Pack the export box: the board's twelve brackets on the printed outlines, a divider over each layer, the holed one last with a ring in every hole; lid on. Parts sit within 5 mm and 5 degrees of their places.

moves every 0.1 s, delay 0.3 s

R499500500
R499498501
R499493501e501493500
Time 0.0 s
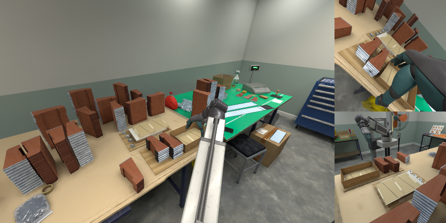C528 R543621416500600501430500572093t515490622i521603619m504605623r487605619l472601598e556581377

R499486500e500486500
R499480500e500479499
R499475501e500475500
R499472501e500473501
R498474500e500475500
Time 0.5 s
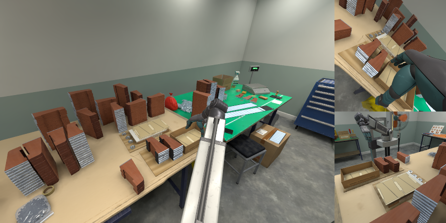C529 R538620414500600501430499572093t515490622i521603619m504605623r487605619l472601598e551580376

R498477500e500477500
R499478500e500478500
R499478501e500478500
R499482501e500481500
R499481500e500481500
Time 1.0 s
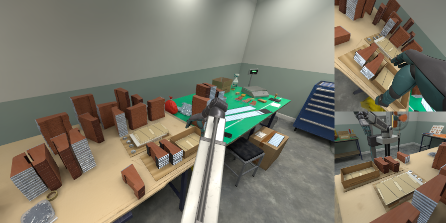C528 R542618414500600501431499572093t515490622i521603619m504605623r487605619l472601598e555578376

R499478500e500478499
R499481501e501481500
R499487501e500486500
hold
hold
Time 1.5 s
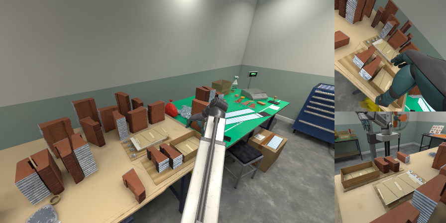C528 R541616418500600501430499571093t515490622i521603619m504605623r487605619l472601598e554576379

hold
hold
hold
hold
Rr500499500
Ri501500500m501500500r500485503l500495503
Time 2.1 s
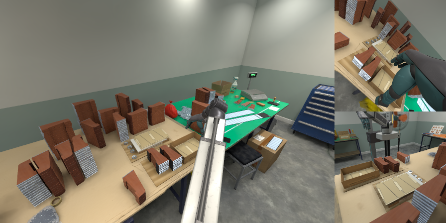C528 R540619419500600501429499571093t515490622i521603619m504605623r487605619l472601598e553579381

Ri502500500r500456498l502473507
Ri502500500m502500500r503436474l506447497
Rr504447459l509443475
Rr503473467l508462467
Rr501492481l504485479
Rr500498494l502496489
R497501500t500502500i500499500m500499500r501499495l502498495
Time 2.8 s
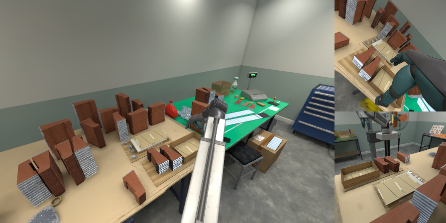C528 R540619419500600501429499571093t515490622i523603619m506605623r491535591l479541589e553579381

R491512502502498499500t500505500i500496501m500495500
R483526505505496499500t500508500i500493502m500492500
R475538508502495500500t500505500i500492503m500495500r500500499
R470545510496493500500t500505500m500495500
R468549510496493500500t500501500i500496501m500499500
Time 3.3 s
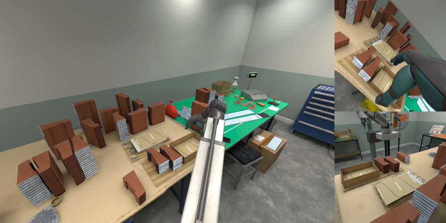C528 R538623420501600503428498569093t515494622i523601620m506602623r492531579l482532571e550585380

R468550510499493500500t500510501i500493501m500495500r500499498l501500498
R467549510500491500500t500501500i501500500m500499500r499500500l501500500
R466548511500489500500t500501500i500502500m500498500
R464547511500485500500
R463545512500480501500
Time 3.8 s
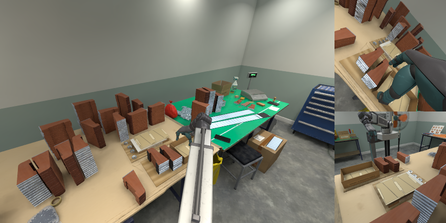C528 R522649425500600500420500559075t515503623i523590622m506595623r492531578l482532570e538606388

R463539512500476501500r500500499
R464531512500473501500
R467523511500471501500
R471516510500471501500
R473512509501471501500
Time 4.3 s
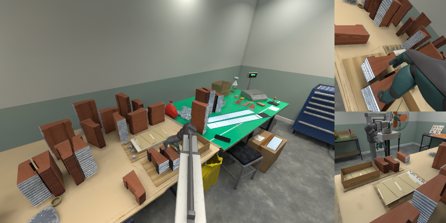C528 R504671430500600500405500532077t515502622i523593622m506594623r491532579l482532571e528622400

R474511508501471500500
R475510508500472500500
R476510508499474501500
R483514506499481500500
R489517504499488500500
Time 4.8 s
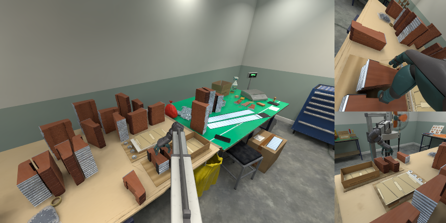C528 R487681435500600501404500471077t515502622i523593622m506594623r491532579l482532571e510632424

R495511502
R498503501500499500500
hold
hold
R500509500i500499500m500499500
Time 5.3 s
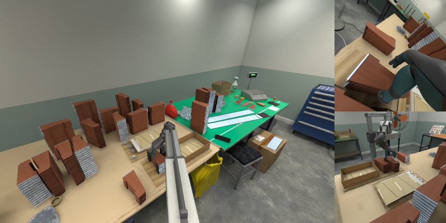C528 R480688438499600499415499447077t515502622i523593622m506594623r491532579l482532571e503637431

R500518500501500500500t500504500i500495501m500495500
R499514500i500496501
R499505500i500495501m500495500
Rt500503500i500495500m500495500
Ri500497500m500495500
Rt500503500i500497500m500495500
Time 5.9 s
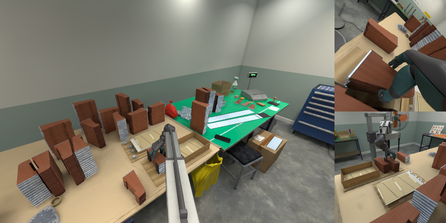C528 R480693438499600500415499447070t515505622i523589623m506590623r491532579l482532571e503641430

Rt500498500i500501500m500495500
Rt500505499i500497500m500497499
Rt501519498i500490500m500492499r500499496l501500497
Rt502532495i499484500m500487498l502499496
Rt502532494i499484500m500484497r500499496
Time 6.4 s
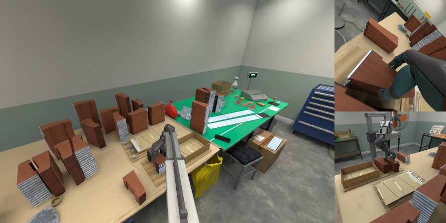C528 R480693438499600500415499447065t515505622i523586623m506584623r491532579l482532571e503641430

Rt502533493i499482499m500482496r500499496l502499496
Rr500499496l501499496
R499499501r500499496l501499496
R499495501r500499496l501500496
R500485500r500499496
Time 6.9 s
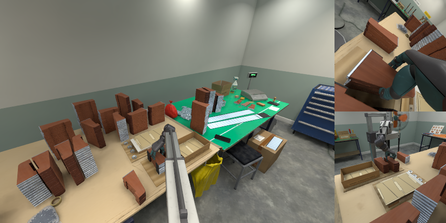C528 R480693438499600500415499447060t516509622i524583623m506583623r491530573l483530564e503641430

R499477497r500499496l501500498
R498478485r500499496l500500498
R496483472
R496490469r500500496l500501499
R497496474
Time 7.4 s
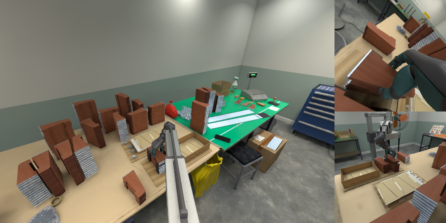C528 R480686436499600500415499447060t516509623i524583623m506583623r492529569l484530559e503636430

R498499486499499500500
Rr500500497l501500500
hold
hold
R500500500
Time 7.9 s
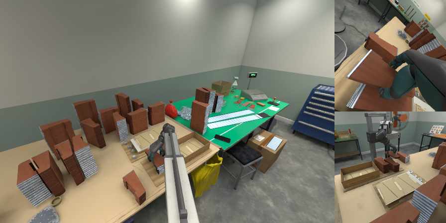C528 R479683424499600500415499447060t516509623i524583623m506583623r492528566l483531557e502632417

B499495500
B498485500
B497475500
B496466500
B495458500
B494452500
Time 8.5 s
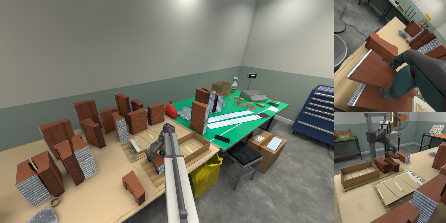C528 R482682426499600500415499447060t516509623i524583623m506583623r492528565l483530556e507632421

B493447499
B493443499
B493442500
B493443500
B494446500
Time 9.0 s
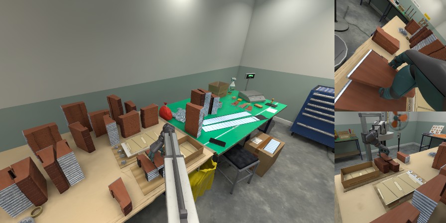C529 R483688422499600500415499448060t516509623i524583623m506583623r492528565l483530556e509637417

B494450500
B494457500
B495464500
B497473500
B498483500
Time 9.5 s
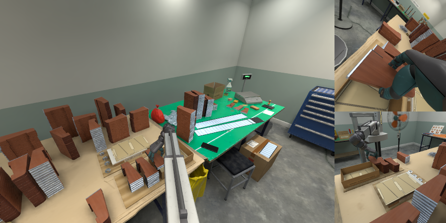C529 R478687422499600500415499448060t516509623i524583623m506583623r492528565l483530556e501636415

hold
hold
hold
hold
hold
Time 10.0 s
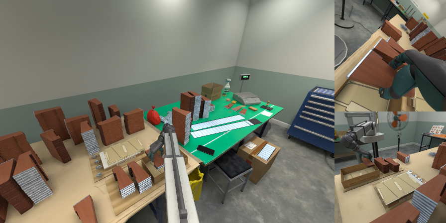C529 R481687420499600500415499447060t516509623i524583623m506583623r492528565l483530556e504636413

R498511500500499500500
R496522500
R496526501501499500500
R497526501501499500500
R498529501
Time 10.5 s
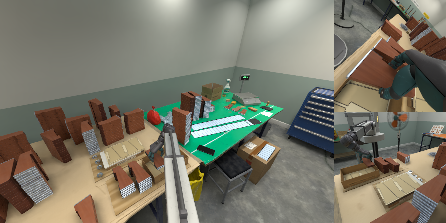C529 R481690421499600500415499447060t516509623i524583623m506583623r492528565l483530556e504641414

R499532500
R499533500
R499533500
R499528500
R500520500
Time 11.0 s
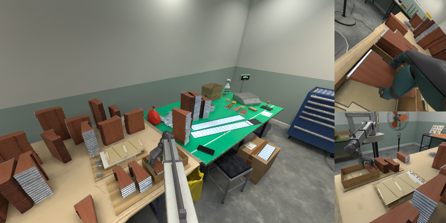C529 R480707421499600500416499446060t516509623i524583623m506583623r492528565l483530556e503655415

R500510500
hold
hold
R499501500t501525495i499486499m499487498
Rt500509499i500495500m500495499r500500499
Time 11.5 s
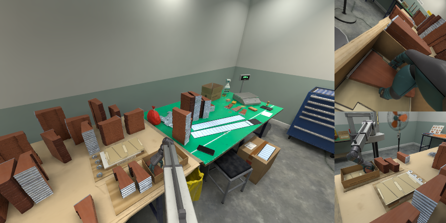C529 R480718421499600501416500446060t516509623i524584623m506583623r492528565l483530556e503663415

Rt500499500i500501500m500501500r500500499l500500499
Rr499500500l499500500
Rt500499500r499500500l500500501
Ri500501500m500501500r501500500l501500501
Rt500498500i500503500m500503500r501500500l501500500
Rt501497500i500503500m500504500
Ri500501500
Rt500499499m500501500r499500503l500499504
R500499501499500501500t499501499r499500505l500501509
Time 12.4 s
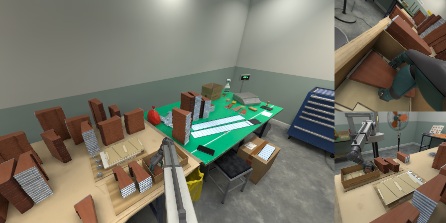C529 R480718421499600501416500446067t515505623i524588623m506587623r492528565l483530556e503663415

R500498502497500504500t499502500r499502508l500501507
R501498502496500507500i500501500r500501505l499502509
R502497503494500510500r500501503
R502496504492500512500t500501500r500501503l500501506
R502496505491500513500l500501502
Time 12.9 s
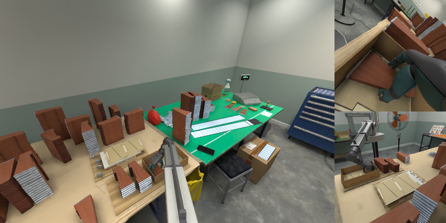C529 R481717423495600498416494446069t515505622i524588623m506589623r492529573l483531563e505663418

R502496505490501514500r500501502l500501502
R502496505490501514500
R502497504491501514500
R501498503492500512500
R501498503494500509500
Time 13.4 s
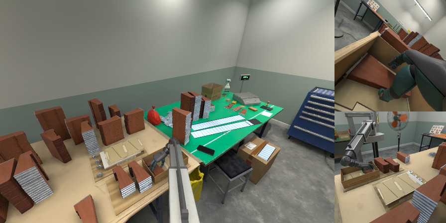C529 R481715423471594482421466450068t515506622i524589623m506589623r492531577l482532569e514670424

R498499500496500506500
R494499497497500504500
R491500495
R491500494
R491500494
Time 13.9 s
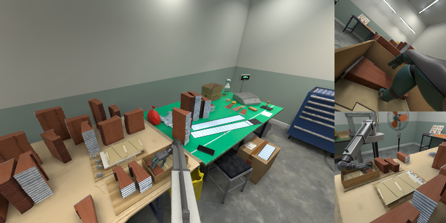C529 R480713423455584472429446455069t515506622i524589623m506589623r492531578l482532570e519679429

R492500495
R495500497t500501499
hold
hold
hold
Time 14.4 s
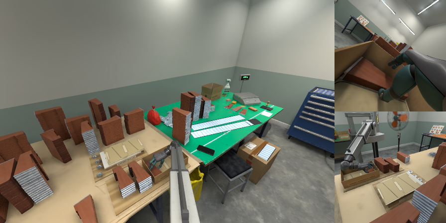C529 R476713421454584471429446455069t515505622i524589623m506589623r492531578l482532570e516679427

hold
hold
R498500501t499501501
hold
hold
Rt500501500
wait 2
R500485501503500495500t501497500i500504499m500504500
R502468502507500489500t501495500m500505500
R503455501511500485500m500504500
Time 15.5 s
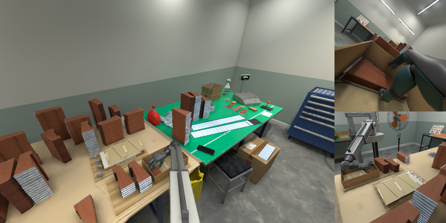C529 R476713421454584471429446455068t514506622i524589623m506589623r492531578l482532570e516679427

R500450500513501483500t500498500
R484458491511501484500
R465472481508500487500
R455486475505500491500
R451496473503500494500
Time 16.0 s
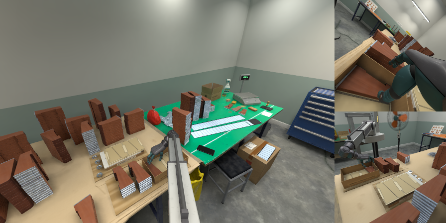C529 R475692420478597489418476449077t515501622i524593622m506594623r492531578l482532570e507647418

R449500472502500495500
R449501471502501495500
R449501471502501496500
R450501472502500496500
R453504474503500496500
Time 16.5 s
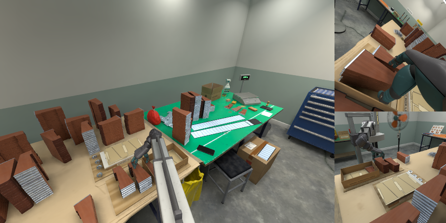C529 R450687407493600496415492448077t515501622i524593622m506594623r492531578l482532570e481639402

R459509477503500497500
R475517486
R491523495
R499516500
hold
